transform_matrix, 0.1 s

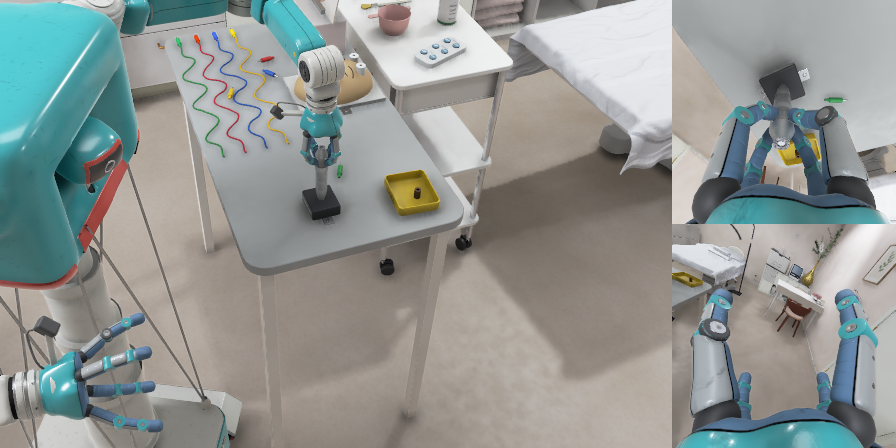R 319 -381 1143, 90 42 -7, 38 -87 -32, 126, tips 0 -73 123, 72 0 123, 0 72 123, -72 0 123. L 463 268 991, 1 0 -100, -76 65 -1, 18, tips 0 14 122, 17 0 122, 0 -18 122, -14 0 122. Base. Camera 615 -897 1961, -7 71 -70, 99 12 2
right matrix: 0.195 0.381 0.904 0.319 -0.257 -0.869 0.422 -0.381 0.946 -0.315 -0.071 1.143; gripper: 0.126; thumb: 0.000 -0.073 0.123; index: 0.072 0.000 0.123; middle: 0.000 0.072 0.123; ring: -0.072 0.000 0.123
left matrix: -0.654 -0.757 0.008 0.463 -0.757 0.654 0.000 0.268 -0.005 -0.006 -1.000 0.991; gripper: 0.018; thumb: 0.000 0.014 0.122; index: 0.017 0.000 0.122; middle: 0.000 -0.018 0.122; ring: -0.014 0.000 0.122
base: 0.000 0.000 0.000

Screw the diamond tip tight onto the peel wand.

right matrix: 0.195 0.381 0.904 0.319 -0.258 -0.869 0.422 -0.382 0.946 -0.315 -0.071 1.143
left matrix: -0.672 -0.740 0.007 0.463 -0.740 0.672 0.000 0.266 -0.005 -0.005 -1.000 0.992; gripper: 0.003; thumb: 0.000 -0.015 0.098; index: -0.024 0.000 0.082; middle: 0.000 0.024 0.082; ring: 0.025 0.000 0.083
